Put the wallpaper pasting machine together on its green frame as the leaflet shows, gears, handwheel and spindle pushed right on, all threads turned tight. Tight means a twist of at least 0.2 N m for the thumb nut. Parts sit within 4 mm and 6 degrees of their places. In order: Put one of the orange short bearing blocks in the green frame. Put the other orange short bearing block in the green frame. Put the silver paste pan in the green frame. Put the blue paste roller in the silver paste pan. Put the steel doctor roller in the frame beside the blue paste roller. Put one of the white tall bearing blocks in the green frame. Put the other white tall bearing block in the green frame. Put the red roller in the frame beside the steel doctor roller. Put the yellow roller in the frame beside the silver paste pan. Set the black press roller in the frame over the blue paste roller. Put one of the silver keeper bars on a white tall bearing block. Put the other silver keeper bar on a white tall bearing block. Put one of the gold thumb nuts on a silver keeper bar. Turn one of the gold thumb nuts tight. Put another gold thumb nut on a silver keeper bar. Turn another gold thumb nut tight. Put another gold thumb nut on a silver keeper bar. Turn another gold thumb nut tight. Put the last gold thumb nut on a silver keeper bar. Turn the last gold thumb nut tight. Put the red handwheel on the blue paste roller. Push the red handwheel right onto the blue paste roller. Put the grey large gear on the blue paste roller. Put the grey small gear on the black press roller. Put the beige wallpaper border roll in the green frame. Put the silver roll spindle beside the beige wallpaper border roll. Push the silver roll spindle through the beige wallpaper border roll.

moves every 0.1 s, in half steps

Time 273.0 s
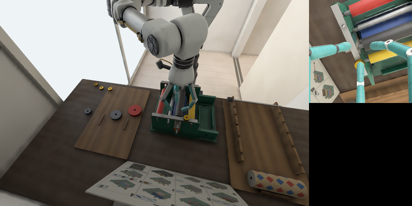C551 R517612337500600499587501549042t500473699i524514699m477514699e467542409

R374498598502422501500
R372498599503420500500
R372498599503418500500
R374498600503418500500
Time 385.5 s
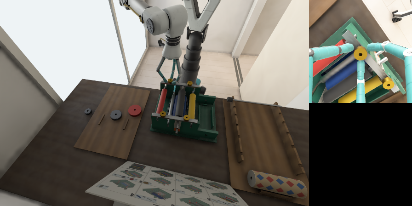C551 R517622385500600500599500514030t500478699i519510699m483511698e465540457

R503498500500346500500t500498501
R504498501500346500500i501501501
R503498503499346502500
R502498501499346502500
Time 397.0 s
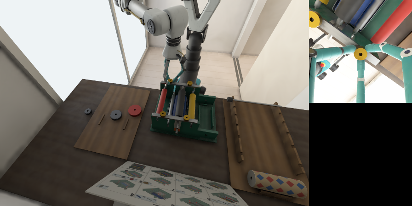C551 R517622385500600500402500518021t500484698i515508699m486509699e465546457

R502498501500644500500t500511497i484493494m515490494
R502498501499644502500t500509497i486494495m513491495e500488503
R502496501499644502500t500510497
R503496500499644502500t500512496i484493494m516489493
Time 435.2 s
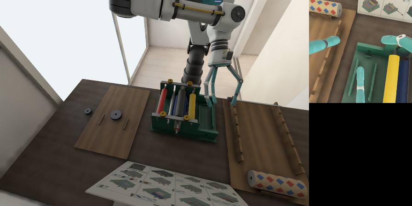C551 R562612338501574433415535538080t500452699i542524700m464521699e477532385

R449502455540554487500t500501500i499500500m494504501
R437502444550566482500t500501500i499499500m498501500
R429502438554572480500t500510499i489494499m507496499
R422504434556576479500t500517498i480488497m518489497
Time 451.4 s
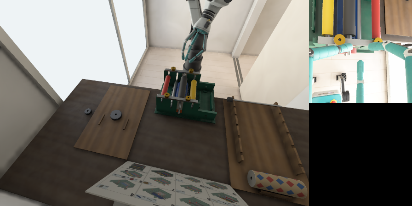C551 R542613417459582460424493564034t500477699i521511700m480511700e490521434

B559499498
B562499498
B563499498
B561499498
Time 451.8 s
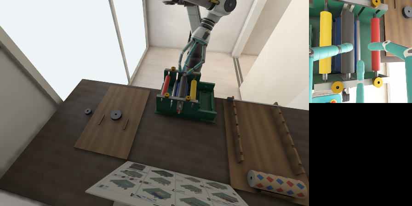C551 R534613389459582460424493565034t500477699i521511700m480511700e483521410

B555498498
B546499499
B534499499
B520500499
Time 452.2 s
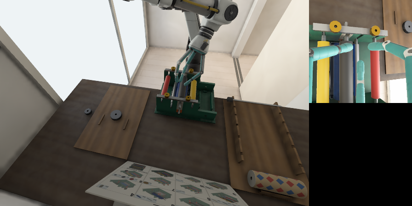C551 R529613372459582461424493565034t500477699i521511700m480511700e477521391

hold
hold
hold
hold
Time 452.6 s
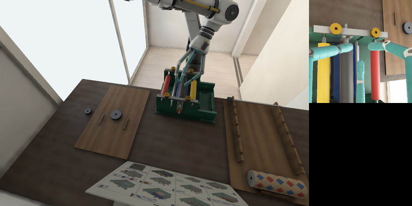C551 R529612372459582460424493565034t500477699i521511700m480511700e477521389

hold
hold
R483500499500500503500t500498500i501501500m498501500
R460502495501500508500t500493500i506504500m494504500
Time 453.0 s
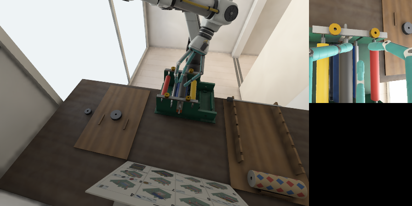C551 R528613371459582461424493565035t500476699i521512700m480512700e477521389

R425504487501500514500t500488500i510506500m489506500
R396504483500500518500t500485500i514508500m486508500
R375506478500500521500t500484500i515509500m485508500
R362508478501500524500t500489500m490506500e419496560
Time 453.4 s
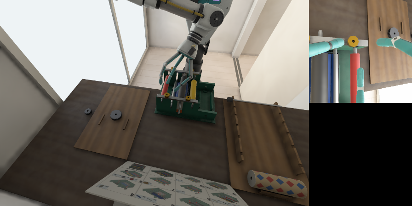C551 R513613369452578461425486565070t500458699i536520700m464520700e467521395

R353508476501502527500t500494500
R350508476502502528500
R350508476502500528500
R350508476501500527500
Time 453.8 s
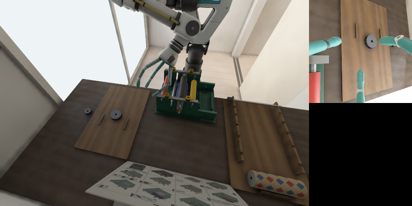C551 R485615364439570462429473565082t500453699i541524700m459523700e454521405

R352508475501500527500e440506565
R353512476501500527500e444504563
R359518475501500527500e452510554
R371532480501500524500e461522540
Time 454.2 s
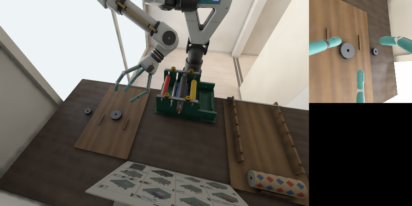C551 R463617360431562463433464565082t500453699i541524700m459523700e445521415

R396562483500500518500e469544518
R421592488e468580507
R447614492500500506500e476594491
R463616495
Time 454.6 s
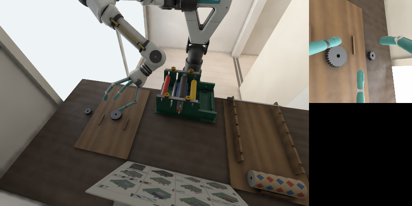C551 R446632357426556463436459565082t500453699i541524700m459523700e440531417

R475598495
R484572494
R493542496
hold
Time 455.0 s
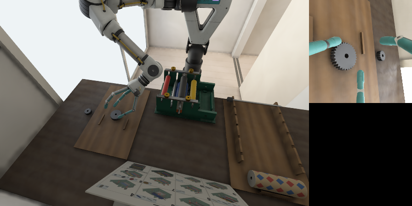C551 R443643356426556463436458565082t500453699i541524700m459523700e440541414

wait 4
R502496501
R501496498
hold
hold
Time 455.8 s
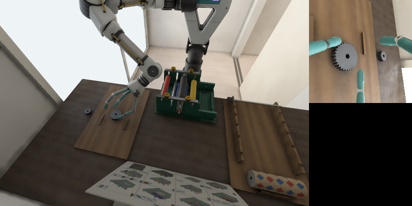C551 R443644356426556463436459565082t500453699i541524700m459523700e440541414

hold
hold
R500508500
R496520499
R494530498
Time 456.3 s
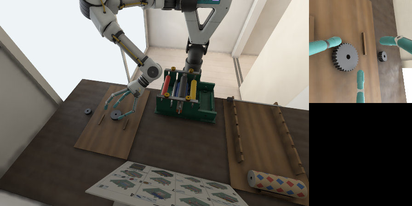C551 R443645355426556463436459565082t500453699i541524700m459523700e440542413

R491530498
R496522499
hold
hold
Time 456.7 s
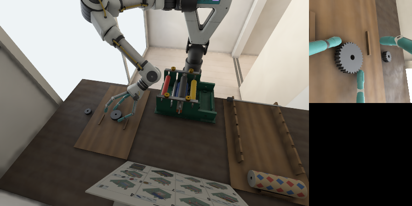C551 R442649355426556463436459565082t500453699i541524700m459523700e441545413

hold
hold
Rt500506500i495497500m505497500
Rt500511500i490494500m510494500
Rt500512500i489494500m511494500
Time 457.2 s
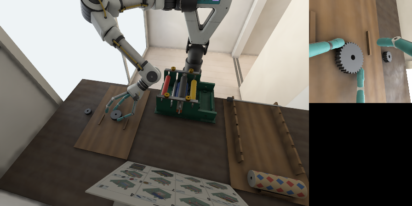C551 R442650355426556463436459565067t500460700i534520700m466520700e441545413

Rt500512500i489494500m511494500
Rt500503499i497498499m505496499
Rt500509498i490494497m514488496
Rt500516496i483490494m522482493
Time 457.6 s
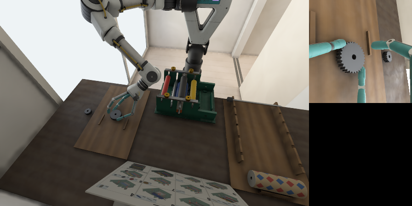C551 R442650355426556463436459565058t500462699i526515699m469521700e441545413

Rt500521495i481489494m523481492
Rt500524494i485492495m523478492
Rt500523495i493496498m520475493
Rm518472493
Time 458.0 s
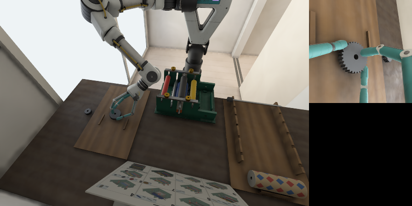C551 R442650355426556463436459565039t500465698i505503692m474525699e441545413

Rt500521496i500500501m518470493
hold
hold
R502476501m518470492e487498518
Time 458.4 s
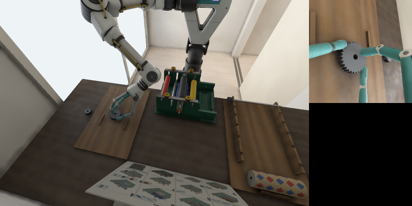C551 R442650355426556463436459565040t500464699i506503693m472523699e441545413

R504456501e480496530
R512440502503498497500e475482539
R527438499509492489500
R556450489523484475500
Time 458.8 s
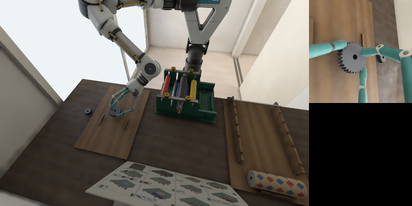C551 R444642355429560463433459562040t500464699i505503693m472522699e438542417

R589464481538474458500e472476549
R614474473551466446500m518470492e475488542
R629478468556460437500e484496528
R636480463557458433500e496498505
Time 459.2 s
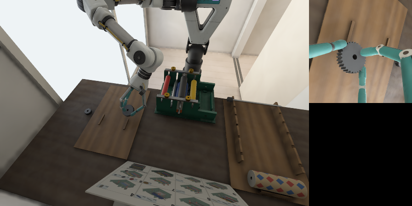C551 R463640351455585473414467538040t500464699i505503693m471522699e435538423

R640482461558456431500e512506479
R641484459559456430500t501522495m518470492e522522458
R641486457559456430500
R641490457559458430500
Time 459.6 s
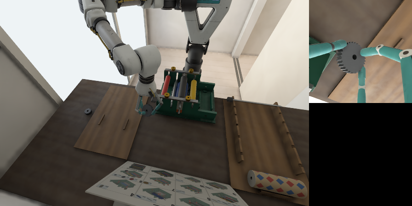C551 R484639348489599495401490512041t500464699i505503693m470521700e438540417

R641494454559458430500
R642496455556458430500
R641500459555460431500
R628504466549464439500e626588394
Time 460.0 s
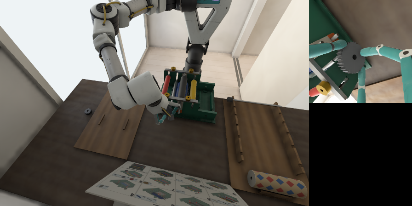C551 R512638342527590534406532490041t500464699i505503693m469521700e452553399

R606512474541470451500e627580411
R572524482525480467500
R542538494514488480500
R520546501
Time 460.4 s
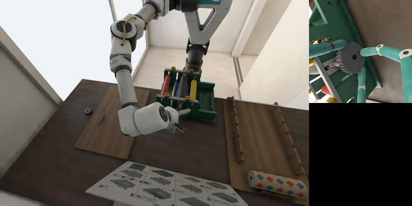C551 R524641340538577551415551486041t500464699i505503693m469521700e470564387

R507546504
R505534504
hold
hold
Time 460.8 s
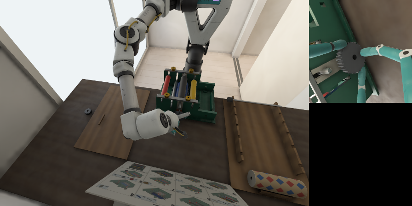C551 R525647340539576552416552486041t500464699i505503693m469521700e472569387

hold
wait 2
R501496498496494502500
R501496498493488502500
hold
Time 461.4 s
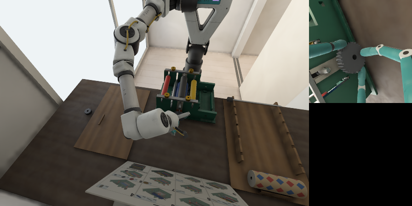C551 R524647340537578551416551483041t500464699i505503693m469521700e472568387

hold
R502498501
hold
hold
hold
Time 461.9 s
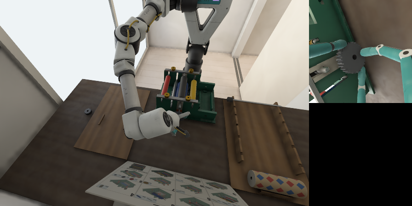C551 R524647340535578551416551480041t500464699i505503693m469521700e472568386

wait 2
R502498504
Rt501522496m518471492
hold
R503498503
hold
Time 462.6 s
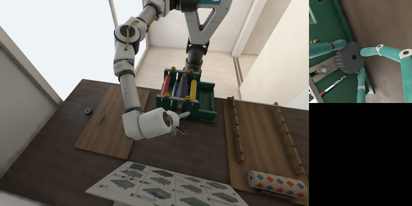C551 R524647340535578551416551480041t500464699i505503693m469520700e472568386

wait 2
R502498504499498502500
R503498505
R505498509
R504498511
